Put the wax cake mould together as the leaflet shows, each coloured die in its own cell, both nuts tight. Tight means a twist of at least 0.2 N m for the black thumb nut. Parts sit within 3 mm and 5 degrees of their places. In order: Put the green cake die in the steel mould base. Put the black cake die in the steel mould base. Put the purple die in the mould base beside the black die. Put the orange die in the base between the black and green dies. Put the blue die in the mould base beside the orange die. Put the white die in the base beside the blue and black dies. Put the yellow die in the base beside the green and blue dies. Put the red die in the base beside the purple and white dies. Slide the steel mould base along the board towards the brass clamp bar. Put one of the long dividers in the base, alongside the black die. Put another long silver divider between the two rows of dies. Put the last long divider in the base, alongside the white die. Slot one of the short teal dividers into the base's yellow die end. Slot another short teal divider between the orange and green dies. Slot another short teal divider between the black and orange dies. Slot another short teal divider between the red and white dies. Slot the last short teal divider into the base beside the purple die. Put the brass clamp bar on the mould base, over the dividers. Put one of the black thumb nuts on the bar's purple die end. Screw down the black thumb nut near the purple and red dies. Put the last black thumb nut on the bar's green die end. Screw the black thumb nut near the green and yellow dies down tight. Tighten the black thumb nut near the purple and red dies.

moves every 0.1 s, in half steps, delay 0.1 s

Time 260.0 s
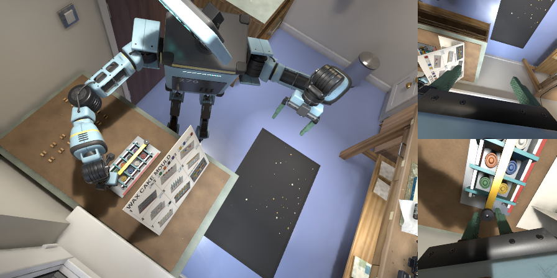C565 R433766300500600500600500496034e409712374 L606676343482594471585500448110e660680391

hold
R500500500
hold
R501500501500524500500
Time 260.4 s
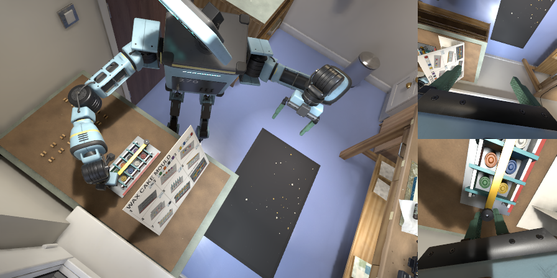C565 R433766300500600500600500495026e409712374 L606676343482594471585500448110e660680391

R501500501500568500500
R501500501500600500500
R501500501501610499500
R501500501501610499500
